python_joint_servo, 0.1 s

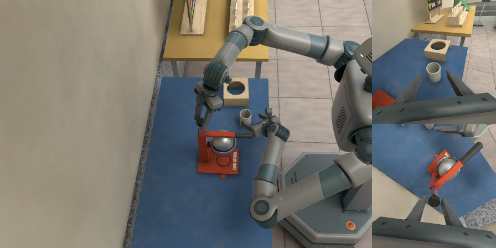R joints 108 9 -85 76 -85 87 -144, 695 63 338, 26 17 -95, -53 85 1, 48. L joints 71 27 -90 136 -148 61 54, 471 -103 109, 36 -70 -62, -88 -47 0, 82. Torso joints 611. Base. Camera 579 901 1581, 12 -55 -83, -99 -6 -10
right.servo_j([1.881, 0.161, -1.481, 1.328, -1.489, 1.516, -2.509])
right.gripper.move(0.048)
left.servo_j([1.234, 0.475, -1.570, 2.367, -2.585, 1.062, 0.940])
left.gripper.move(0.082)
torso.move(0.611)
base.move(0.000, 0.000, 0.000)

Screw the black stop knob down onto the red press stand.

right.servo_j([1.893, 0.040, -1.500, 1.068, -1.390, 1.680, -2.647])
